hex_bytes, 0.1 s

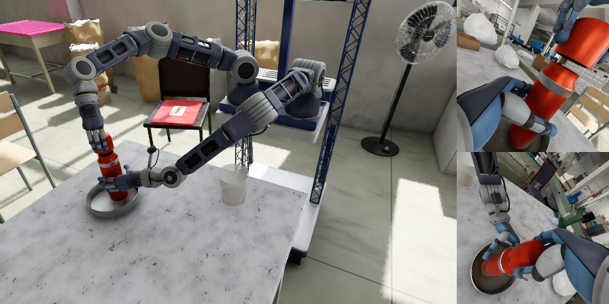R -391 461 718, 0 100 2, 39 2 -92, 50, tips 13 8 105, 18 70 105, 3 72 105, -10 67 102. L -384 582 710, -75 21 63, 65 0 76, 79, tips 13 7 104, 18 -84 106, 3 -86 105, -10 -86 102. Camera 690, 0 57 82, 100 1 0

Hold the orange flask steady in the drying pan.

8007FF8008008008009058008008008008008008008008008008008007FE800865800800800072800800800800800800800800800800800800
